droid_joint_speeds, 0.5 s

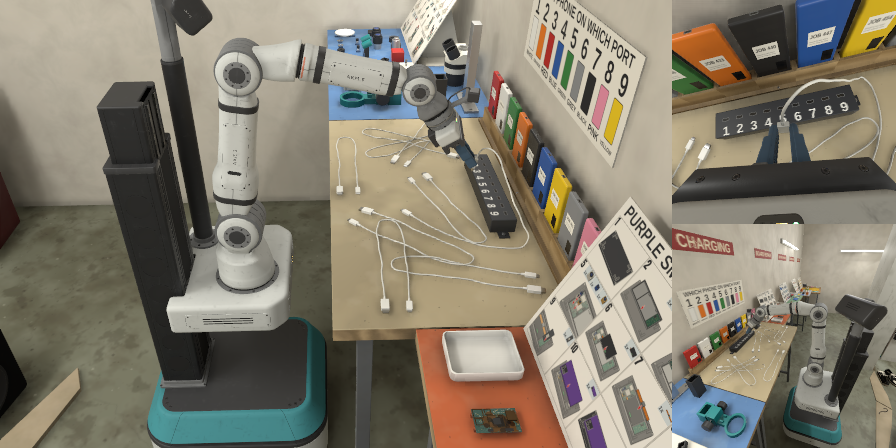R joints 2 1 102 2 42 4, 603 -17 105, 59 0 -81, -11 -99 -8, 15. Torso joints 208. Base. Camera 281 -1175 772, 1 81 -59, 100 -2 -1

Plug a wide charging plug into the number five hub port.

[-0.04, 0.15, 0.10, -0.03, -0.55, -0.17, 1.00, 0.000, 0.000, 0.000, 0.000]
